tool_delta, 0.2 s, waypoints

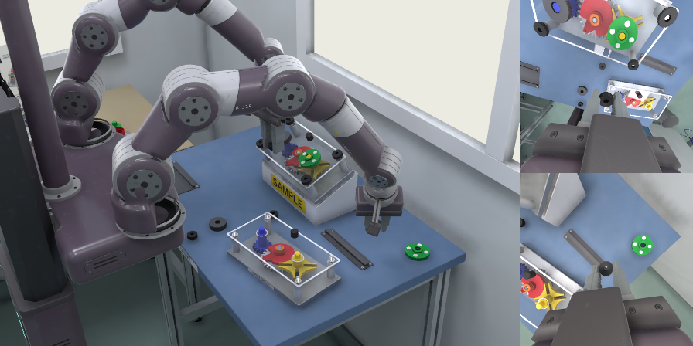R 217 882 1157, 4 91 40, 100 -1 -8, 24. L -3 772 1334, 1 100 0, 65 -1 -76, 25. Base. Camera 998, -2 54 84, 100 4 0

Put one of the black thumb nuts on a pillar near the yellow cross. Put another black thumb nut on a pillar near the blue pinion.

R500501501500500500476 L501501500500500500475 B447500500
